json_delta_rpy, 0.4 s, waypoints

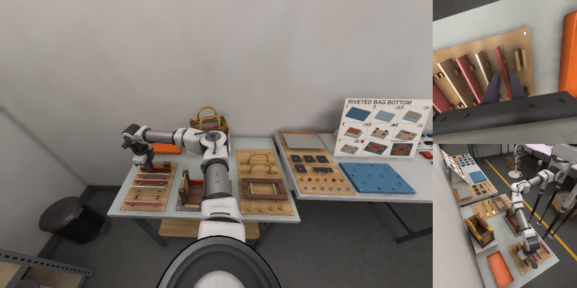R 712 363 40, 0 1 -100, 100 0 0, 20. Base. Camera 252 3 667, 72 3 -70, 4 -100 0

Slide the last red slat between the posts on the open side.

{"arm": {"position": {"x": -0.3, "y": -0.2, "z": -10.7}, "rotation": {"roll": 0.1, "pitch": -0.1, "yaw": 0.0}}, "base": {"forward": -0.1, "left": 0.0, "turn_left": 0.0}}
